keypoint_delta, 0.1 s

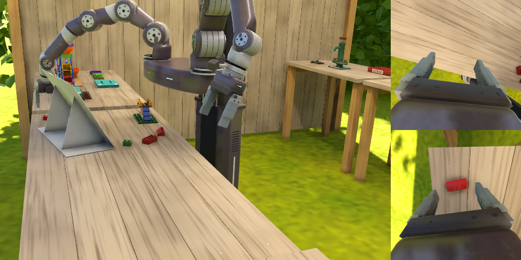R -686 464 1895, -14 95 27, 87 -1 50, 88. L 61 299 1120, -38 92 -10, -48 -10 87, 94. Base. Camera 543, 1 29 96, 100 -3 0

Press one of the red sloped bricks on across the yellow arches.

R500504503499499497499500497 L500500500501500501501500501 B500500500
